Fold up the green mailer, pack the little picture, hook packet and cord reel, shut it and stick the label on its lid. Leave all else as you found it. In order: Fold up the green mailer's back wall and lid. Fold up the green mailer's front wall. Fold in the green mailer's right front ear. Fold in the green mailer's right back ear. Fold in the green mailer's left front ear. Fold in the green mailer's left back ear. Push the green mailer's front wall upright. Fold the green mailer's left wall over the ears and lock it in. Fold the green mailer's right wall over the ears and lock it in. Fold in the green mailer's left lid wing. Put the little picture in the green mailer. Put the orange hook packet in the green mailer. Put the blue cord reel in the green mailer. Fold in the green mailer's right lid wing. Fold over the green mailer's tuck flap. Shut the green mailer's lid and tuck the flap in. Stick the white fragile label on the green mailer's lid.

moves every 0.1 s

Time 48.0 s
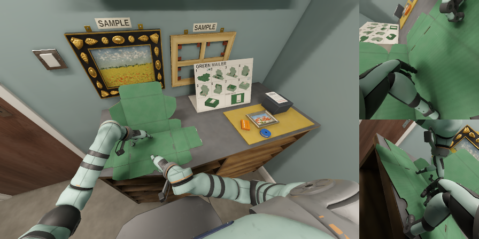C547 R480641306480595523436470571031t515508591i513567592m505536562e576624276 L455641339491598516414500449063t511512603i513409603m506463563e420615255 E482544

R498495505t496504499
R498493506t495505498
R498491507 Lt517479504
R497493507t495506497
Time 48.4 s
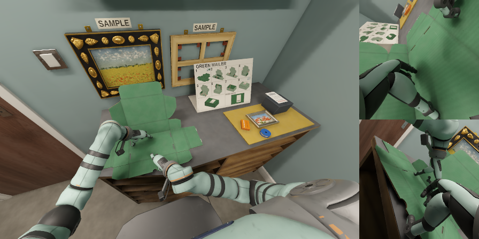C547 R480638307480595523437470571031t515508592i513567592m505536562e575625276 L455641339491598516414500449063t511511603i512409603m506463563e420615256 E482544

Rt494507497 Li505517505
hold
Rt494507496 Lt518479504
Rt495508496 Li505517504
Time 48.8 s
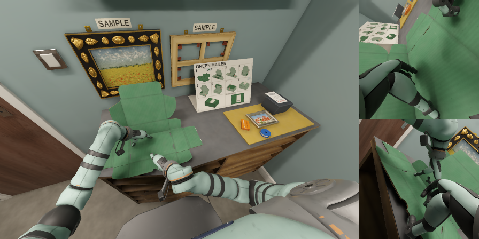C547 R480638307480595523437470571030t513509591i513567592m505536562e574625276 L455641339491598516414500449062t511511603i512409603m506463563e420615256 E482544

R498499507t495508496
R497495510499499499500 Lt518480503
R496490513497499498500t496507496 Lt518481503
R495488516495500496500e485498513
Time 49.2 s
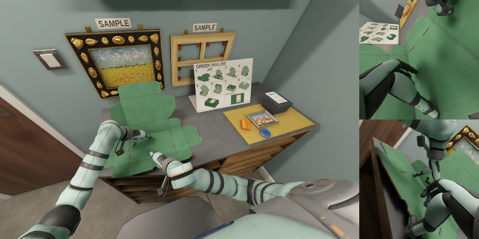C547 R480635308481596520436472571029t512510591i513567592m505536562e573625278 L455640339491598516414501449060t511510603i512411603m506463563e420615256 E482544

R494488518494500494500t496507496e479498515 Lt519482503
R492488520494500494500t497506496 Li506515504
R494488518494499494500t502497501 Lt519482503
R496491517496497496500t504494502 Lt518482503
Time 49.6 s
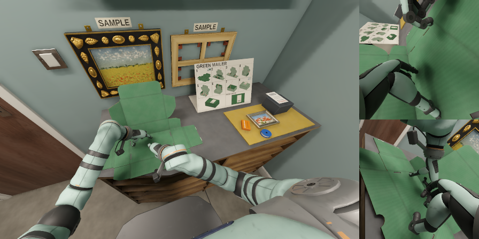C547 R478630315491599510433486573023t510516589i513567592m505536562e564624283 L455640339491598516414501449060t514510603i514411604m506463563e420615255 E482544

R497496518499494499500
R498498523500490500500t502496501 Lt517483502
R499498527500487500500 Li504515503
R499501528500486500500 Lt516484502i503515503
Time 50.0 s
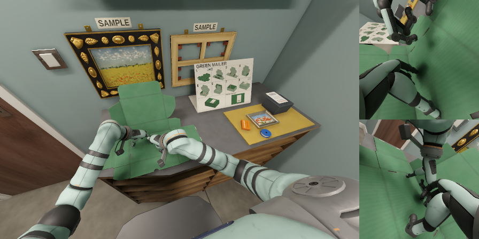C547 R477630325490599509422487561028t513511590i513567592m505536562e566619292 L455640339491598516414501449061t514511603i514412604m506463563e420615255 E482544

R499505527500487500500
R500509524500491501500
R500512519500494501500 Lt516483503
R499511513500496500500
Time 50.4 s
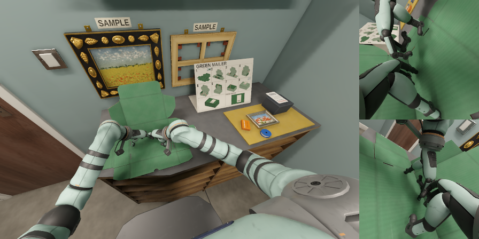C547 R477634334488599507415486550028t513511590i513567592m505536562e570613299 L455640339492598516414501449061t513511603i513412604m506463563e420615255 E482544

R499508508500498500500
R499505504 Lt516483503
hold
Li503514503
hold
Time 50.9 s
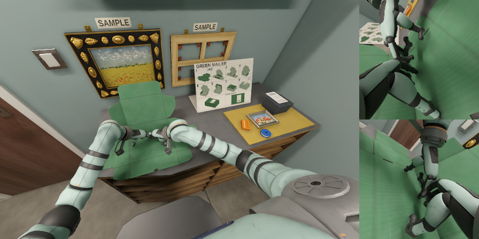C547 R477636335488599507414486550028t513511590i513567592m505536562e570613300 L455640339492598516414501449061t513511603i513412604m506463563e420615255 E482544

Lt515483503
hold
hold
hold
hold
Lt515483503
hold
Lt514483503
hold
hold
hold
hold
Lt513484503
hold
Lt513485503
hold
Lt512486503
Lt512487503
hold
Lt512488503
hold
hold
Lt512487503
hold
hold
hold
Lt511487503
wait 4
Lt510487503
hold
hold
hold
Lt510487503i505514503
hold
Lt509487503
hold
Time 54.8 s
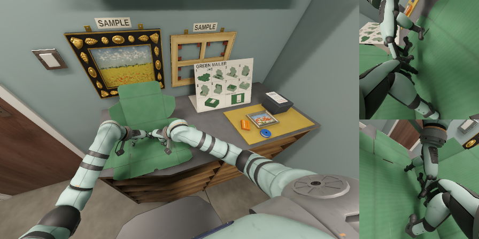C547 R477636335488599507414486550028t513511590i513567592m505536562e570613300 L455640339492598516414501449061t512512603i513413604m506463563e420615255 E482544

R500498499500499500500
R502489489500497500500
R505480478500495500500
R506480473 Lt508487503
